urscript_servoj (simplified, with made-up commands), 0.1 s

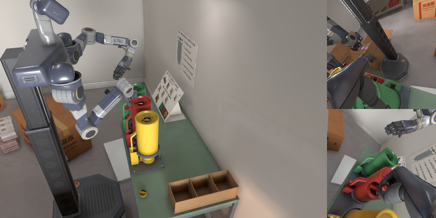R joints -63 22 45 114 16 -103 -55, 376 26 1018, 14 2 -99, 23 97 5, 0, tips 16 42 124, 18 57 125, 7 45 63, -10 43 56, -22 42 51. L joints 59 92 -102 68 120 -107 -130, 401 377 1050, -4 7 -100, 77 64 1, 96, tips 15 36 106, 21 -130 107, 4 -131 108, -13 -131 105, -31 -125 84. Torso joints 680. Base. Camera 177 -1103 1779, 28 77 -57, 94 -33 2
right: servoj([-1.0958, 0.3819, 0.7857, 1.9984, 0.2788, -1.7947, -0.9683])
right: rq_move(255)
right: set_thumb([0.016, 0.042, 0.124])
right: set_index([0.018, 0.057, 0.125])
right: set_middle([0.007, 0.045, 0.063])
right: set_ring([-0.010, 0.043, 0.056])
right: set_little([-0.022, 0.042, 0.051])
left: servoj([1.0378, 1.6062, -1.7862, 1.1818, 2.1020, -1.8695, -2.2639])
left: rq_move(0)
left: set_thumb([0.015, 0.036, 0.106])
left: set_index([0.021, -0.130, 0.107])
left: set_middle([0.004, -0.131, 0.108])
left: set_ring([-0.013, -0.131, 0.105])
left: set_little([-0.031, -0.125, 0.084])
set_torso([0.680])
set_base([0.000, 0.000, 0.0000])

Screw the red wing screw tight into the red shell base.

right: servoj([-0.9416, 0.6335, 0.6678, 1.7416, 0.2575, -1.8993, -1.2114])
right: set_thumb([0.018, 0.055, 0.119])
right: set_index([0.019, 0.043, 0.120])
right: set_little([-0.021, 0.041, 0.052])
left: servoj([1.0368, 1.6062, -1.7860, 1.1817, 2.1027, -1.8697, -2.2630])
left: set_middle([0.004, -0.131, 0.107])
left: set_ring([-0.012, -0.130, 0.105])
set_base([0.000, 0.000, 0.0001])
